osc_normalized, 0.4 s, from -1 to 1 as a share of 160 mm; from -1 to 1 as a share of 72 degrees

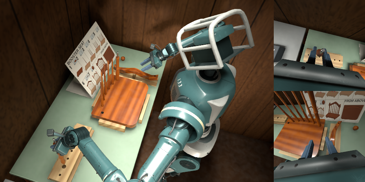R 404 -238 181, 63 40 -67, 53 -85 0, 40. L 507 459 277, 64 11 -76, 18 -98 1, 20. Base. Camera 35 763 1302, 22 -57 -79, -89 -44 7

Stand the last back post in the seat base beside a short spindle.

[0.000, 0.000, 0.000, 0.000, 0.000, 0.000, 0.28, -0.017, -0.607, 0.059, 0.000, 0.000, 0.000, 1.00, 0.000, 0.000, 0.000]
